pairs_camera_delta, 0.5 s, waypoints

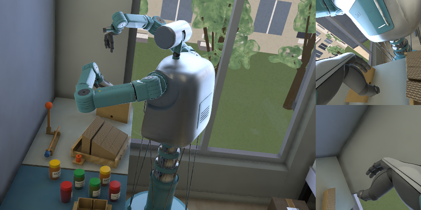R -280 -330 2085, -8 88 48, -45 -46 77, 53, tips 15 13 125, 21 81 125, 4 81 125. L -283 -24 2006, -15 86 49, -84 15 -52, 57, tips 15 -11 125, 21 -82 125, 4 -83 126. Base. Camera 1941, 14 -87 -46

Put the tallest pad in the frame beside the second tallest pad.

R: position x=+0 y=+0 z=+0 grip=+1 thumb thumb_x=+0 thumb_y=+0 thumb_z=+0 index index_x=+0 index_y=+0 index_z=+0 middle middle_x=+0 middle_y=+0 middle_z=+0 | L: position x=+25 y=-67 z=+116 rotation rx=+3.5 ry=-28.5 rz=-15.8 grip=+1 thumb thumb_x=+0 thumb_y=+1 thumb_z=+0 index index_x=+0 index_y=+0 index_z=+0 middle middle_x=+0 middle_y=+0 middle_z=+0 | base forward=+0 left=+0 turn_left=+0.0
